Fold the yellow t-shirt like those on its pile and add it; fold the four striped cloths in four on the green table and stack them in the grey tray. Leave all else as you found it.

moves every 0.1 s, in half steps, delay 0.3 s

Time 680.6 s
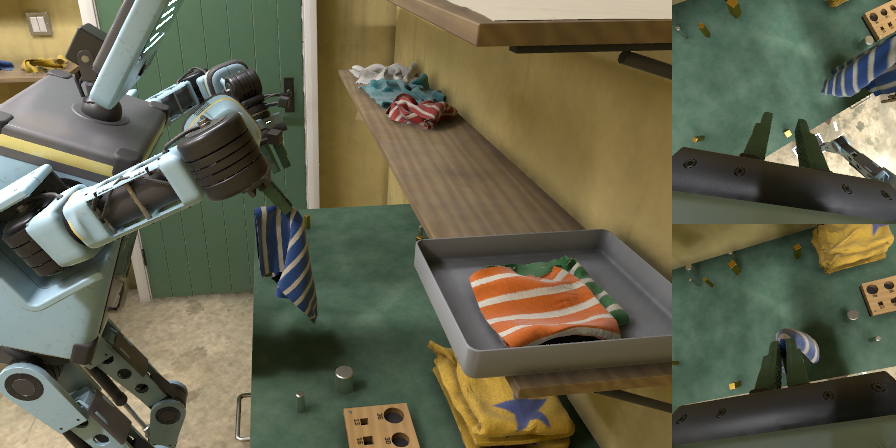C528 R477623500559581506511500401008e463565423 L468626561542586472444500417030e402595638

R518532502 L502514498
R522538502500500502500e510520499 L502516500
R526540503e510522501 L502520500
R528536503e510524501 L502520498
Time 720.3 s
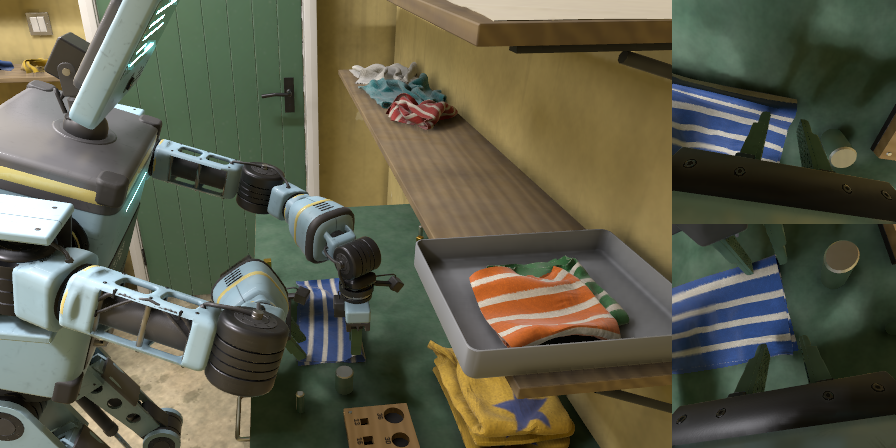C528 R484691470547588511505509401038e471622391 L511690473500600500505500400035e458624528

R502512500 L502516500504500500500
R504516500 L502518500504500500500
R506518501 L502520500504500500500
R504516500 L502520498504500500500
R502514500 L502516498504500500500
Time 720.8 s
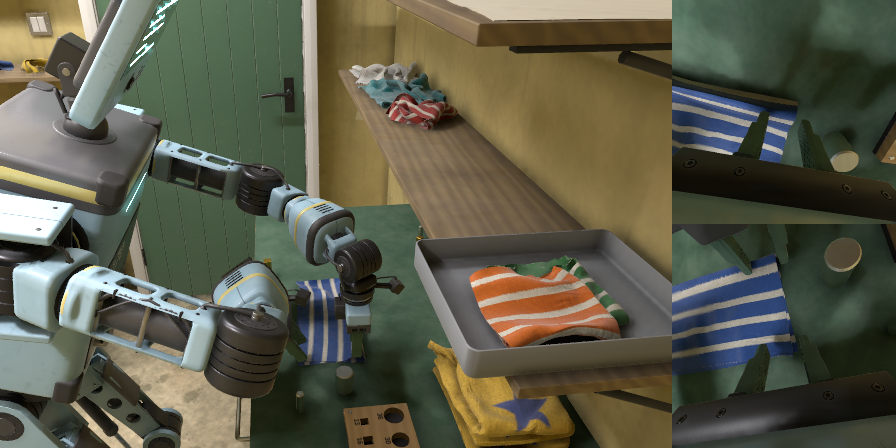C528 R485692470546588510505509401038e471623391 L512692473500600501505501400038e458624526

R502510500 L502512500
L502506500502500500500
L500502500
R500500500
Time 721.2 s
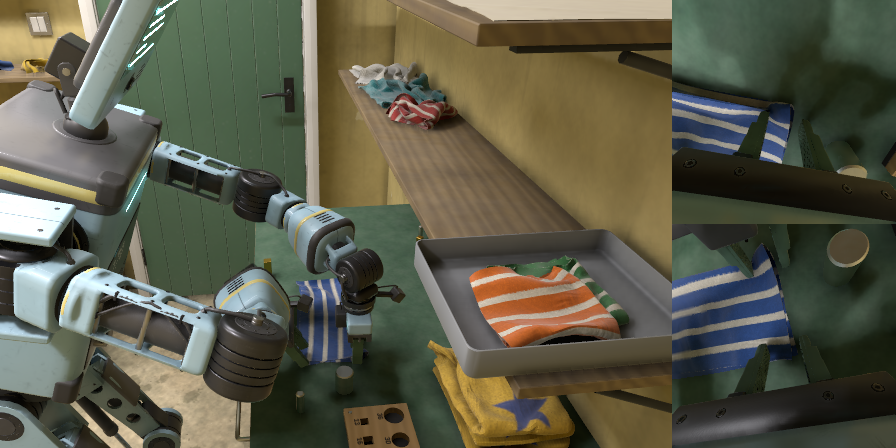C528 R485696470546588510505509401038e471625391 L512696473499600504505504400038e457626522

hold
hold
R502502500 L500502500
R502504500 L498504500
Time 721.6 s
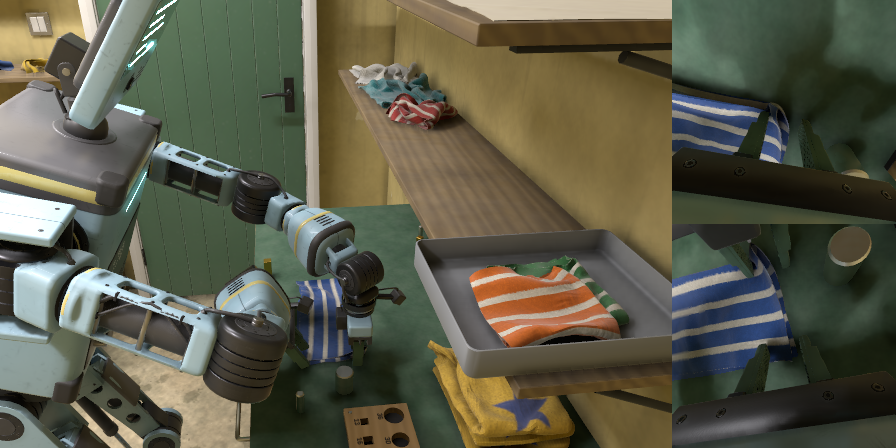C528 R486696470547588511505509401038e470625391 L512697473499600505505505400038e457626521

R500506500 L498506500
R500506500 L498506500
R502504500 L498506500
R502504500 L498506500
R500504500 L498506500
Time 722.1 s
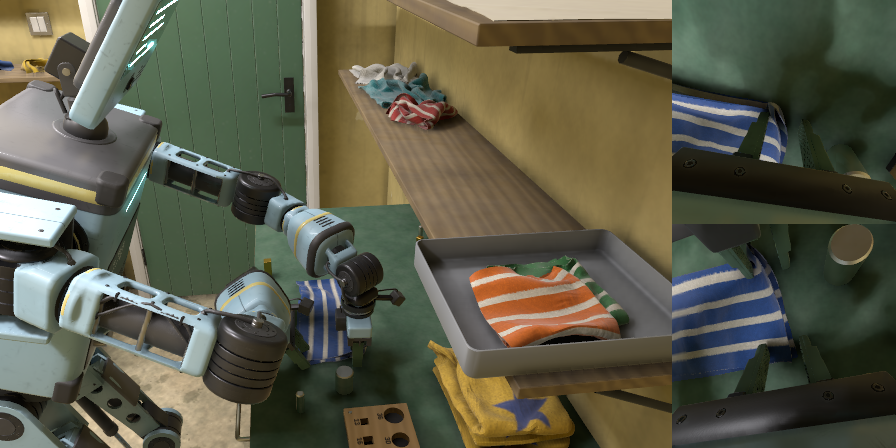C528 R486697470547588510505509401038e470626391 L512698473499600505506505400038e457626521

R500506500 L498508500
hold
hold
R500506502500500502496 L498506502500500500496
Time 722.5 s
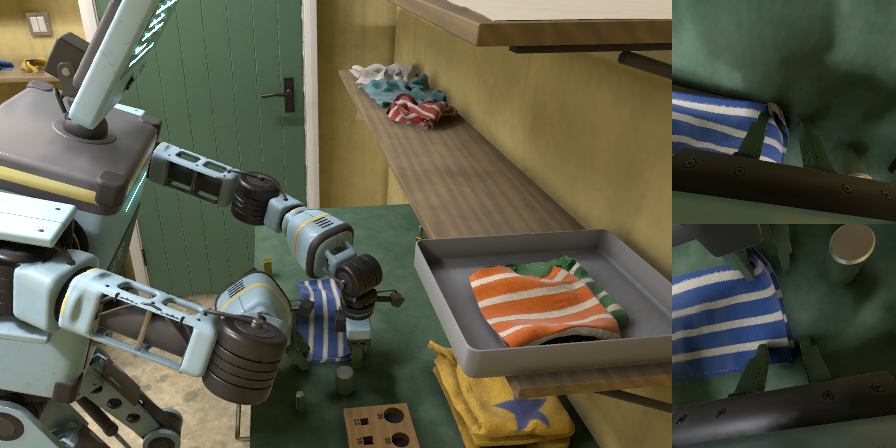C528 R486698470547588510506509401038e470626391 L512698473500600505506505400037e457627521

R500506504
R499504508502500500495 L500506504502500502492
R499504510 L499506508
R501502510502498502495 L499504510502500500495
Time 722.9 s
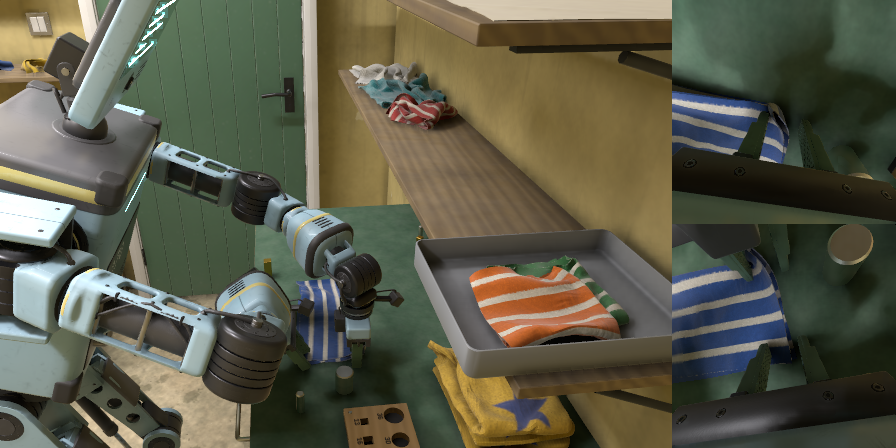C528 R486698470547588509505508400035e470626392 L512698472500600504506504400034e457627522

R501502510 L499504512
R501502508502500500494 L501504510500500502495
R501504506 L501506510
R501502506500500500496 L499506506500500500496
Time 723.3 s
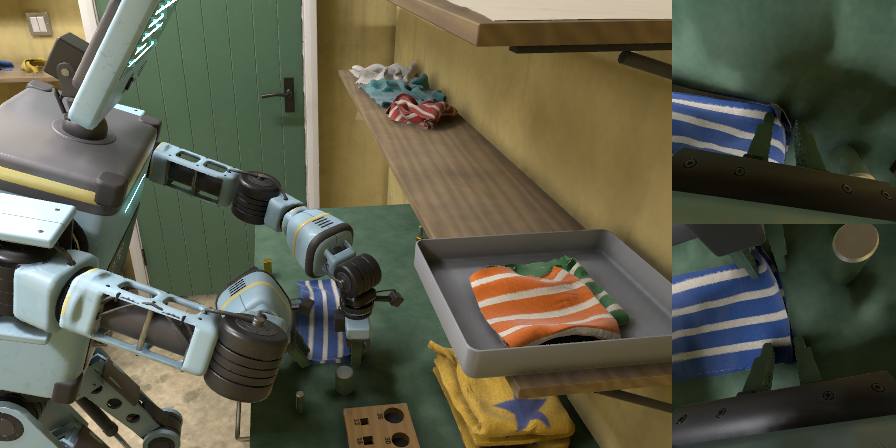C528 R486698471546588510506508400026e471626393 L512698473500600505505505400025e457627522

R501504508 L499506508
R499504506500500500496 L499506508500500500496
R500504504 L499506508
R500504504500500500497 L501506508500500502496
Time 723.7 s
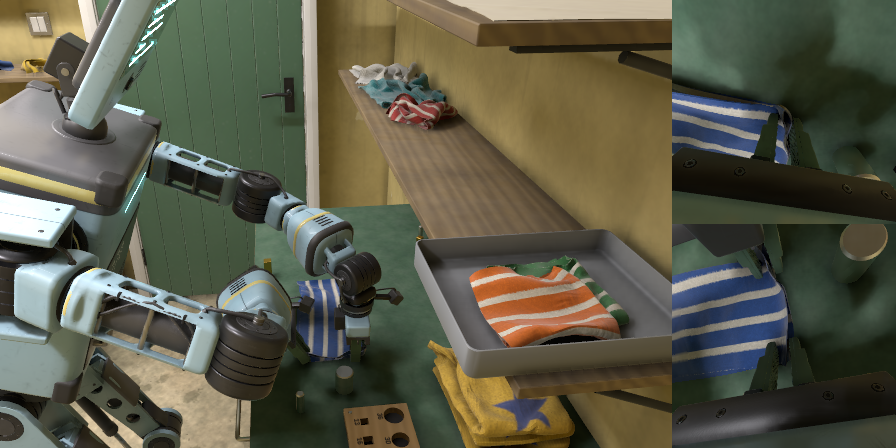C528 R486698472546588510506508400016e471626394 L512698474500600505505505400016e457627524

R499506506 L501506510
R500506504500500502495
L501506508502498500500
hold
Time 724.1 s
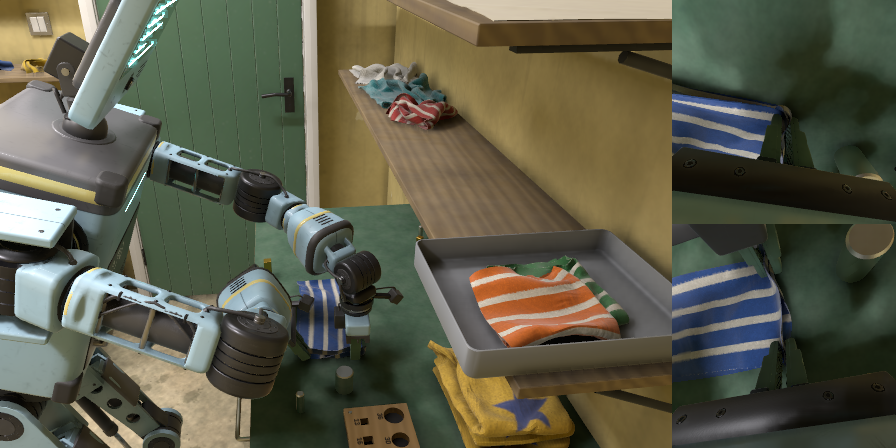C528 R486698473547588510506508401007e471627395 L512698475500600504505504400008e457627525

R500504500
hold
hold
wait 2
R502506502 L499508508
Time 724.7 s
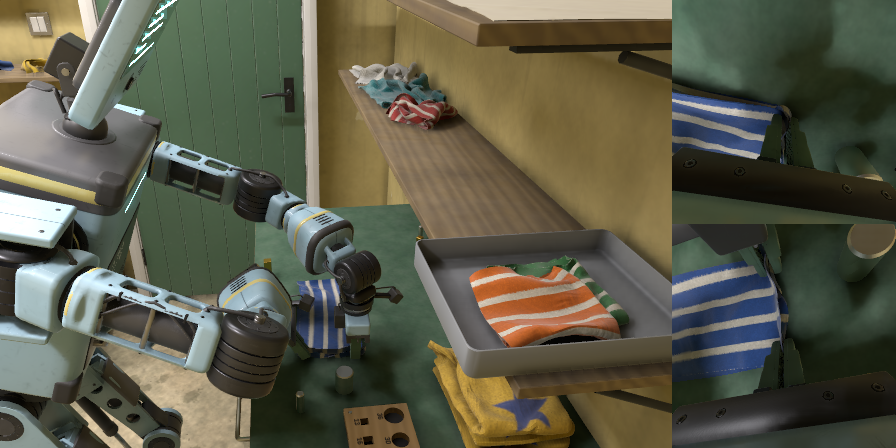C528 R486698474546588510506508401003e471627395 L512698475500600505505505400008e457627525

hold
L501506508
R500504500
hold
L499508506
R500506500
L501506506
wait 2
L499508506
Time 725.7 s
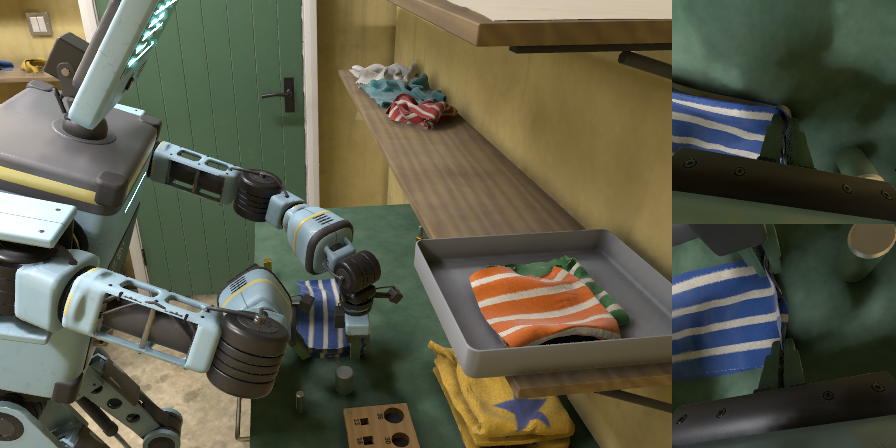C528 R486698474546588510506509401003e471627395 L511698476500600505505505400008e457627525

hold
R500504500 L501506506
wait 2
R502506500
hold
L499508506
R500504500
hold
R502506500
hold
L501506506
hold
R500504500
L499508506
hold
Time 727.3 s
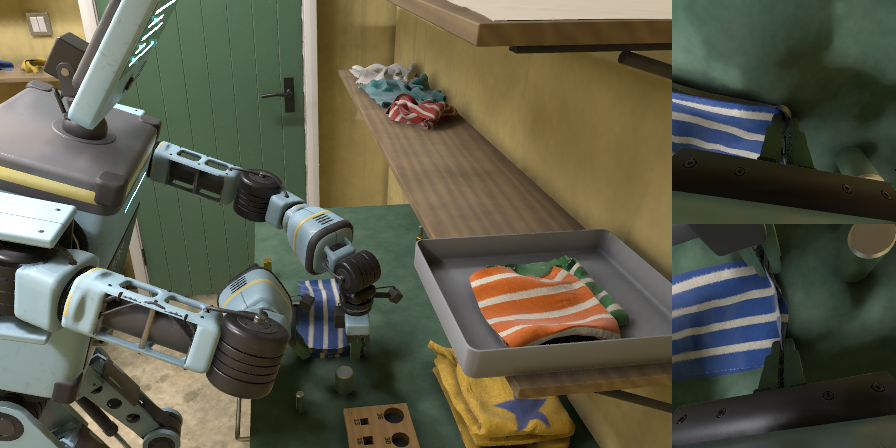C528 R486698474546588510506509401003e471627395 L512698476500600505505505400008e457627525

R500506500
L501506506
hold
hold
L499508506
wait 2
L501506506
R500504500
hold
L499508506
R502506500
L501506506
hold
R500504500
L499508506
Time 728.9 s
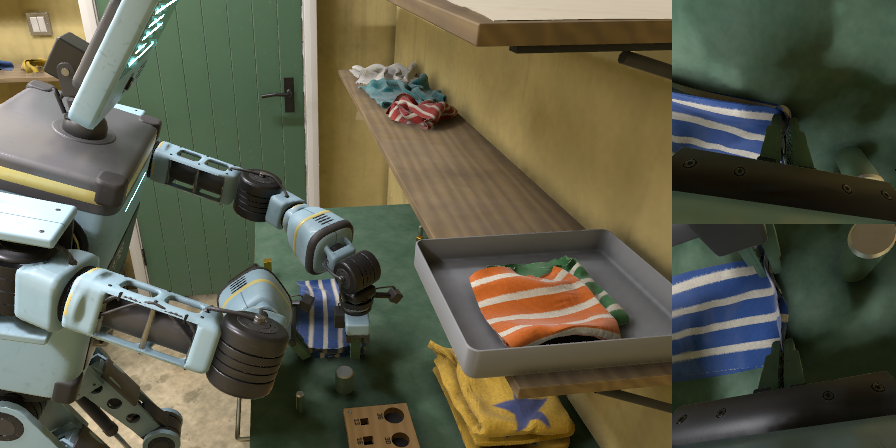C528 R486698474546588510506509401003e471627395 L511698476500600505505505400008e457627525

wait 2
L499506506
R500502500
R500500500 L501504506
L501502506
R502498500
L500500504500500500495
hold
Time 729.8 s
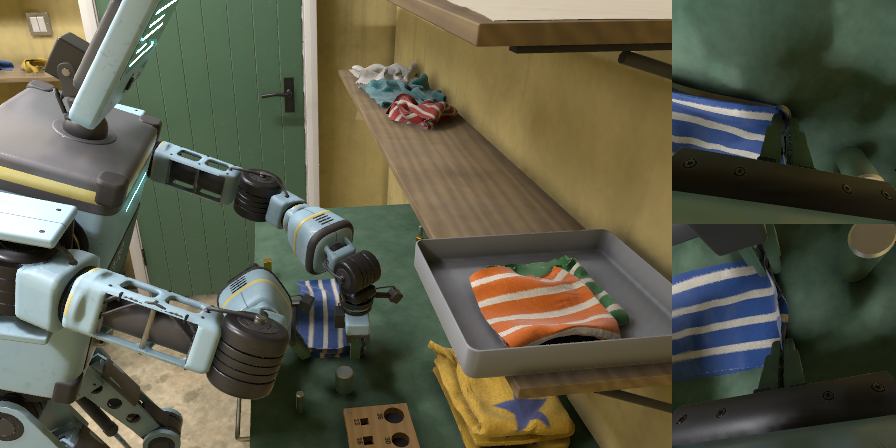C528 R486698474546588510506509401003e471627395 L512698476500600505505505400008e457627525

R500500500
hold
hold
hold
